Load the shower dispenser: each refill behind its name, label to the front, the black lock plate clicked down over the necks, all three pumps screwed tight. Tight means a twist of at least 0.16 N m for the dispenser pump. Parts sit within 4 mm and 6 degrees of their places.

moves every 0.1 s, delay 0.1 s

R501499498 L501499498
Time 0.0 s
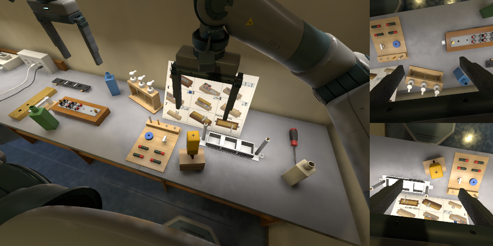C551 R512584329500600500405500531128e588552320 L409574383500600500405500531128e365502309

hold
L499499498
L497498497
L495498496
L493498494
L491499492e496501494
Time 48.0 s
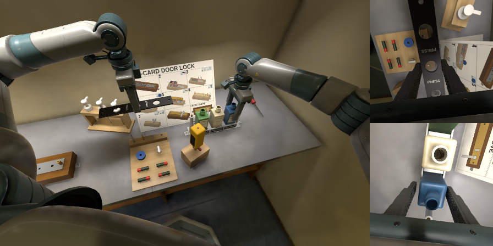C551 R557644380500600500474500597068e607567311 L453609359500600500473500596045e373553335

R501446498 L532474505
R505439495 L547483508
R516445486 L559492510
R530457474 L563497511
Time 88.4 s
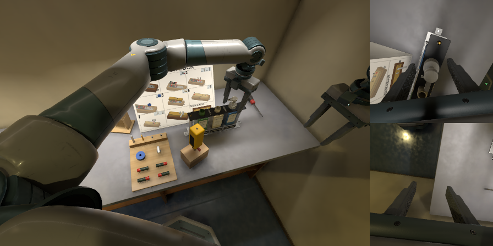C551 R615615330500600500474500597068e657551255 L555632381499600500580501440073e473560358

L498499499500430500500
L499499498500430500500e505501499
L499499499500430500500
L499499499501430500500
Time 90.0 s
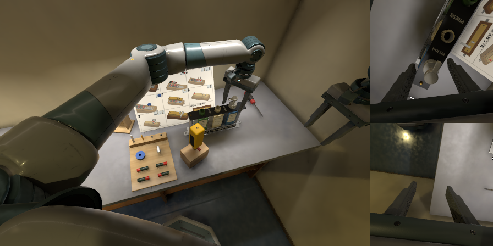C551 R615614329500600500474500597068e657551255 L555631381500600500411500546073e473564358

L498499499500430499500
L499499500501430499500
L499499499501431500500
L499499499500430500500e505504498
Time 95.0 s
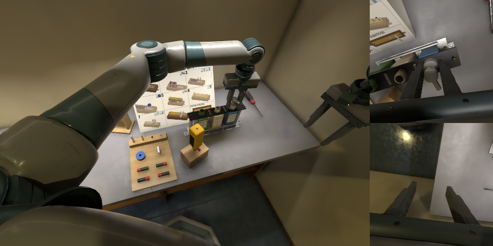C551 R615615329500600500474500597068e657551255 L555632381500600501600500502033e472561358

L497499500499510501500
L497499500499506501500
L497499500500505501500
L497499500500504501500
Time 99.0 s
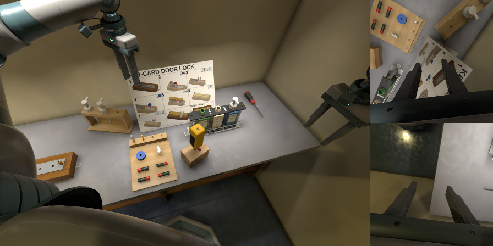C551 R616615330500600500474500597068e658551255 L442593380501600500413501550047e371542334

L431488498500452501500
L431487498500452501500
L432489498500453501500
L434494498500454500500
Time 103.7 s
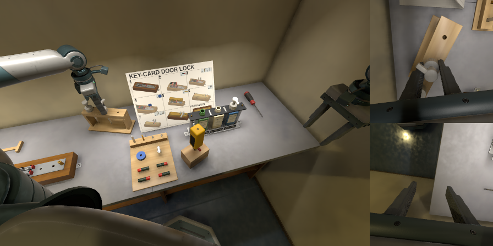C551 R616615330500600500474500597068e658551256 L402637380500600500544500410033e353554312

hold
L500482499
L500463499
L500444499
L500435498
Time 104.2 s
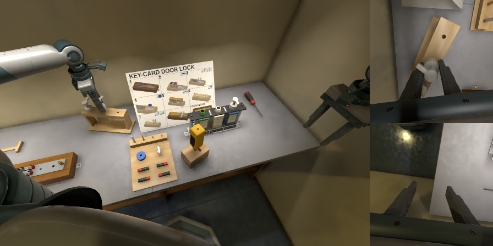C551 R616615330500600500474500597068e658551255 L402628380500600500544500410033e352552310

L500432498
L502431498
L507433499499502500500
L516439499499505500500e512485517
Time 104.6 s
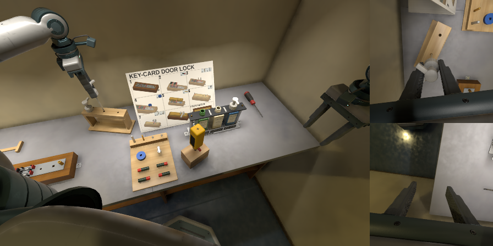C551 R616615330500600500474500597068e658551256 L402605380501600500544500410033e352549311

L534456498500510501500e518485526
L551475497500514501500e522488531
L563490497500517501500e527491536
L568497497500518500500e531491538
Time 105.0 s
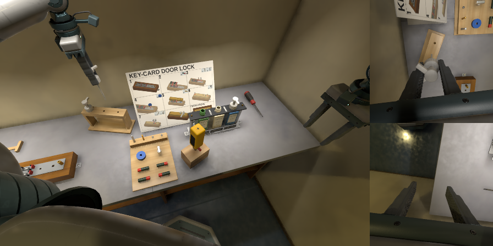C551 R616615330500600500474500597068e658551256 L417593380500600500531500405033e359544320

L569499497500519499500
L569499496500519499500
L569499496500519499500
L569500496500519499500
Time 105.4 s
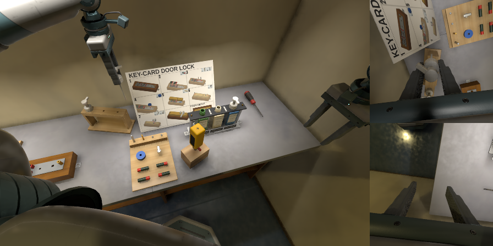C551 R616614330500600500474500597068e658551256 L440593379500600500509500400033e370541333

L569500497500519499500
L569500497500519500500
L569500497500518500500e552495535
L568500497500518499500e554493532
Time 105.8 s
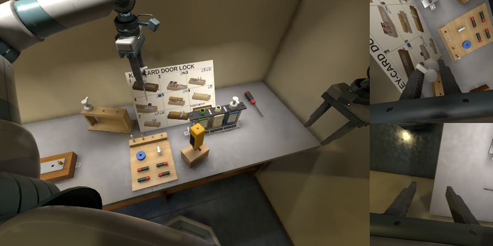C551 R616614330500600500474500597068e658551255 L464593378499600500486500401033e387540345

L568500496500519499500
L568500496500519499500
L568500497500519499500
L568500497501519499500
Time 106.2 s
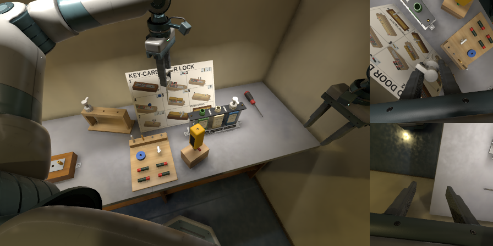C551 R616615330500600500474500597068e658551255 L487594378500600499465499406033e406538355

L568500497501519499500
L568500497501519500500
L568500497500519500500e567498512
L568500497500519499500e566496508
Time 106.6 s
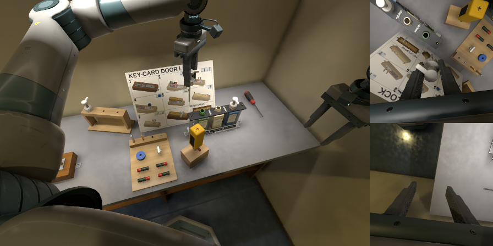C551 R615615330500600500474500597068e658551255 L510594377499600499445499417033e428538361

L567500497501518499500e567499505
L564502497501518499500e565503502
L552510497501515499500e553507500
L538516498501511499500
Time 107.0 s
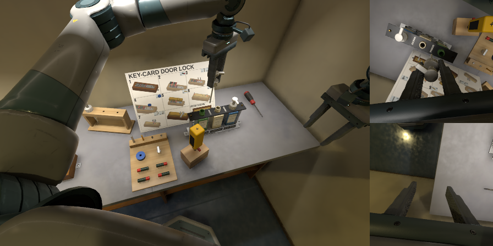C551 R615615330500600500474500597068e657551255 L532596376499600499428499430033e449538362

L520514499
hold
L500502499
hold
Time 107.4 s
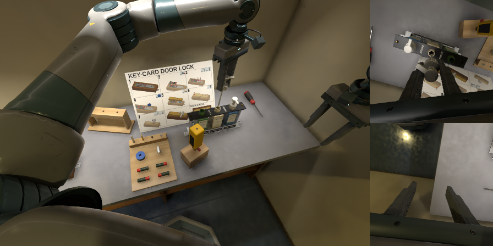C551 R615615329500600500474500597068e658551255 L538599376500600500425500434033e454539361

hold
hold
hold
hold
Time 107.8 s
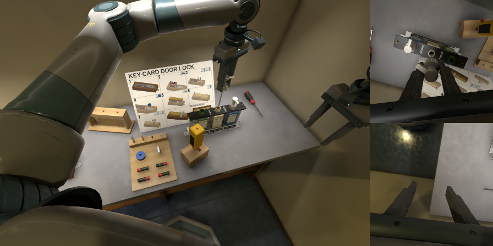C551 R615615330500600500474500597068e658551255 L538599376500600500425500434033e454540362

L497500500
hold
hold
L498499499
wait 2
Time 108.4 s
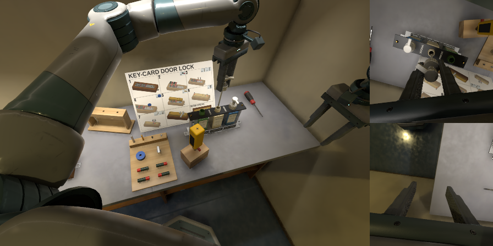C551 R615615329500600500474500597068e658551255 L537599376500600500425500434033e453540362

L498510499500498500500
L498523499500495500500
L498538500
L498545500
L499549499
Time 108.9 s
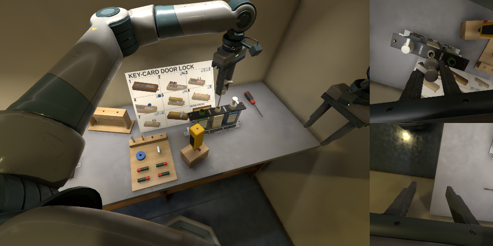C551 R615615330500600500474500597068e658551255 L537608376500600500428500431033e453546362

L499547499e500525500
L499538499e503520500
L498527499
L498515499
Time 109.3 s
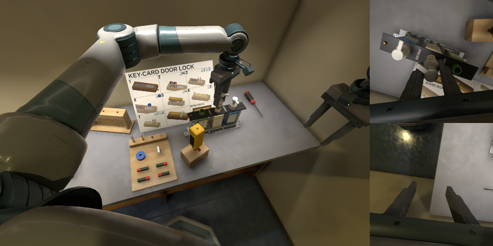C551 R615614329500600500474500597068e658551255 L537622376500600500428500431033e453553362

hold
hold
hold
hold
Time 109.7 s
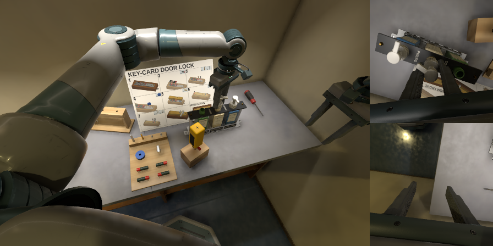C551 R615613330500600500474500597068e658550255 L537624376500600500428500431033e453553362

L499500499
L500501499
L500504499
L500507499
L499510499
L499510499
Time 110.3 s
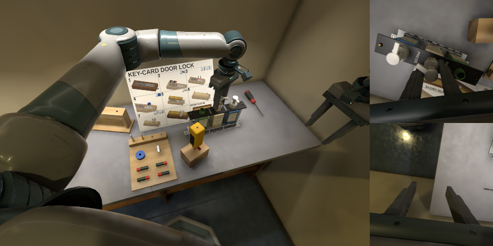C551 R615613330500600500474500597068e658550255 L538626376500600500428500431033e453554362

L498507499
hold
hold
hold
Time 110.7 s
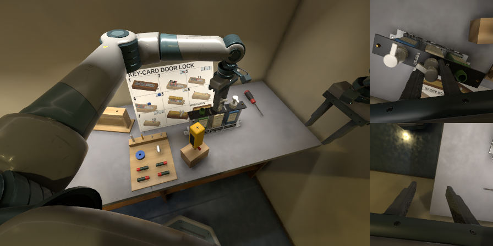C551 R615613330500600500474500597068e658550256 L538628376500600500428500431033e453555362

hold
L499502500500521500500
L499502500500544500500
L499502500500560500500e505499500
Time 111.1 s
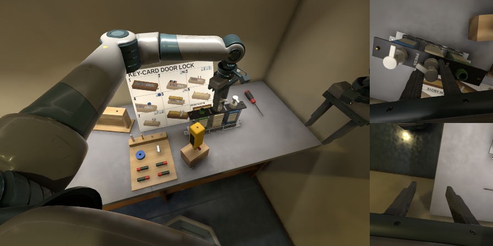C551 R615613330500600500474500597068e658550256 L538628377500600500416500446033e453556362

L498503499500566500500
L498503499500567500500
L498503500500568501500
L498503500500568501500e503501499
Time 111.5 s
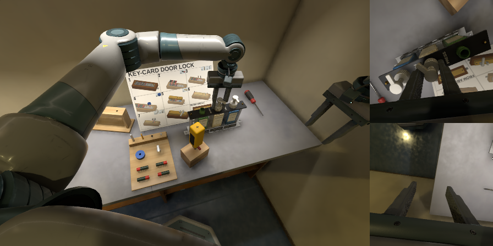C551 R615613330500600500474500597068e658550256 L538628377500600500402500521033e453555362

L498503500500568500500
L498502500501567500500
L498502500501567500500
L498502500501568500500e502500500
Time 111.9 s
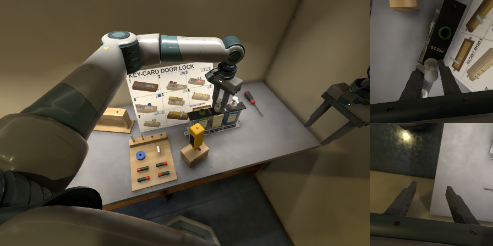C551 R615614330500600500474500597068e658551256 L538629377500600500446500584033e454556362

L498502500501566500500
L498502500501553500500
L498502500501539500500
L498502500501529500500
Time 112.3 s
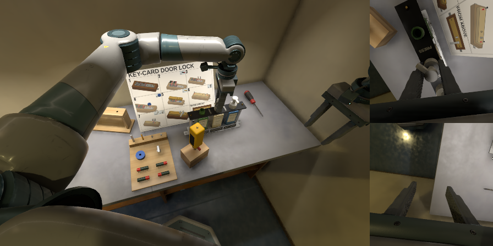C551 R615614330500600500474500597068e658551256 L538629376500600500508500600033e454555362

L498502500501525500500
L498502500501523500500
L498502501501523500500e502499500
L498502501501522500500
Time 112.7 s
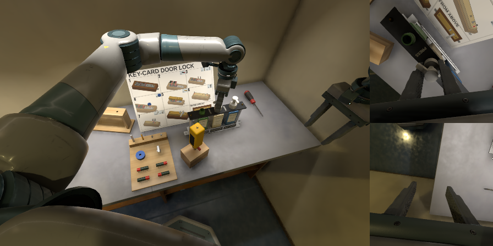C551 R615613330500600500474500597068e658551256 L538629376500600500536500593033e454555362

L498502501501522500500
L498502501501522500500
L498502501501523500500
L498502500501523500500
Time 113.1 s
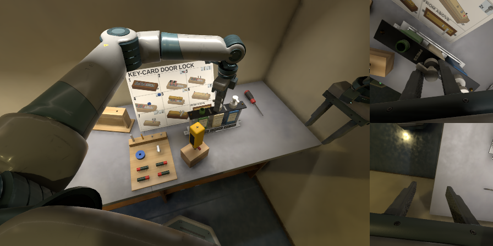C551 R615613330500600500474500597068e658550256 L538628376500600500558500581033e454554362

L498502500501523500500
L498502500501523500500
L498502500500523499500
L498502500500523499500e500501500
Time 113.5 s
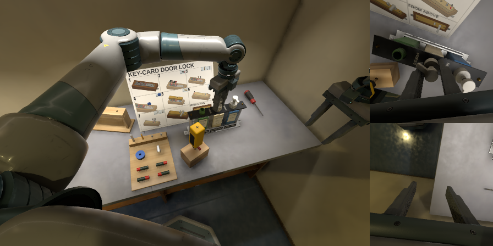C551 R615613330500600500474500597068e658550256 L538628376500600500578500563033e454554362

L498502500500522500500
L498502500501522500500
L498502500501525500500
L498502500500537499500
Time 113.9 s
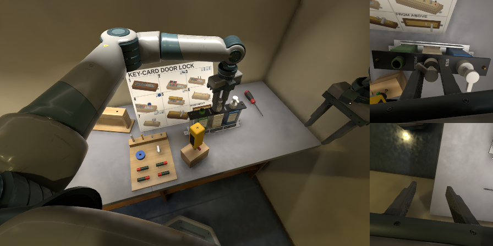C551 R615613330500600500474500597068e658550256 L538629376500600500592500540033e454554362

L498502500500551500500e502500500
L499503500500562500500
L499503500500566500500
L499503500500567499500
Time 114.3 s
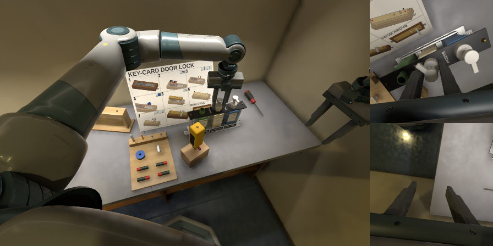C551 R615613330500600500474500597068e658550256 L538628377500600500597500476033e454553362

L499503500500565499500e500501500
L498503500500553499500
L499503500500539499500
L499502500500529500500
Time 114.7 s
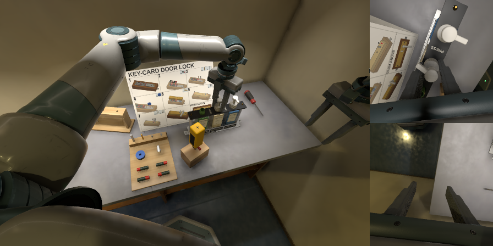C551 R615613330500600500474500597068e658550256 L538629377500600500563500423033e453553362

L499502500500525500500
L499502500500524500500
L499503499500522500500
L499503499500515499500
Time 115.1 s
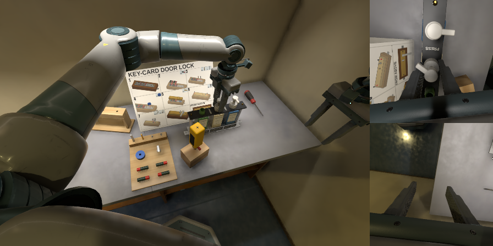C551 R615613330500600500474500597068e658550256 L538629377500600500539500408033e454554362

hold
hold
L499502500500501500500
hold
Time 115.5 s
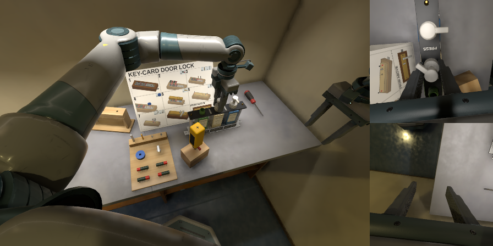C551 R615613330500600500474500597068e658550256 L538629377500600500533500406033e454554362

hold
L499499499
hold
hold
hold
